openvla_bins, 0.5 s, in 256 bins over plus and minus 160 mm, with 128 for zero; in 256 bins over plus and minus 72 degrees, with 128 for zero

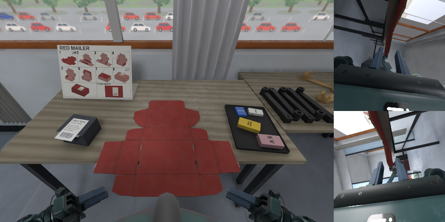R 219 280 499, -87 -32 37, 1 75 66, 30. L -215 275 494, 88 -31 35, 0 -75 -66, 30. Base. Head 0 41. Camera 534, 0 -75 -66

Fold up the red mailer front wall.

116 124 132 127 128 128 70 144 126 130 126 127 127 70 128 128 128 128 128
